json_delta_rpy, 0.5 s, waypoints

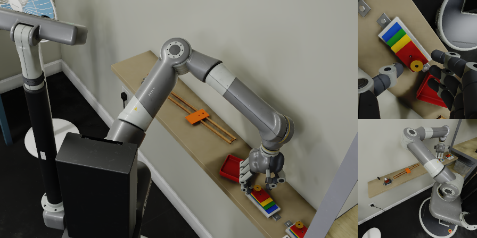R 170 -471 948, 0 0 -100, -6 100 0, 47, tips 0 -38 176, 30 32 178, 0 32 178, -30 32 178. Base. Camera -863 -267 2268, 69 6 -72, 17 -98 8

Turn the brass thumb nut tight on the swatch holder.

{"arm": {"position": {"x": -5.5, "y": 16.0, "z": 62.4}, "grip": 0.40, "thumb": {"thumb_x": 0.0, "thumb_y": -4.9, "thumb_z": -0.1}, "index": {"index_x": 0.0, "index_y": 8.3, "index_z": 0.0}, "middle": {"middle_x": 0.0, "middle_y": 8.2, "middle_z": -0.1}, "ring": {"ring_x": 0.0, "ring_y": 8.3, "ring_z": 0.0}}, "base": {"forward": -0.1, "left": 0.0, "turn_left": 0.0}}
